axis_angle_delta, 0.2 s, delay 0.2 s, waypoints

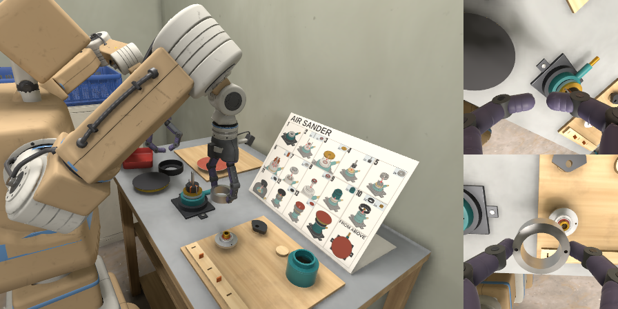R 385 -203 144, 0 1 -100, -1 -100 -1, 51, tips 0 -34 146, 0 34 147. L 369 92 137, 18 -33 -93, 75 -57 35, 10, tips 0 14 130, 0 -13 130. Base. Camera 39 -721 524, 53 74 -41, 83 -56 5

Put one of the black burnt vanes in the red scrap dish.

right position: -0.4 -9.3 -2.4; rotation: -0.83 0.26 0.49 0.8; gripper: 3.7; thumb: 0.0 1.4 -0.3; index: 0.0 -2.0 -0.5
left position: -1.2 -5.2 -0.5; rotation: 0.23 -0.51 -0.83 37.6; gripper: 1.0; thumb: 0.0 0.0 0.0; index: 0.0 0.0 0.0
base: 0.0 0.0 0.0
